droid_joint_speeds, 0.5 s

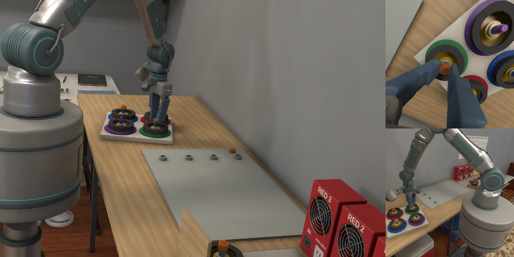R joints -36 45 106 2 28 11, 464 340 74, 0 0 -100, -40 92 0, 20. Torso joints 269. Base. Camera 40 -1373 676, 30 89 -33, 95 -28 11

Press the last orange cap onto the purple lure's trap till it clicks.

[-0.01, 0.00, 0.00, 0.00, 0.00, 0.01, 0.66, 0.000, 0.000, 0.000, 0.000]
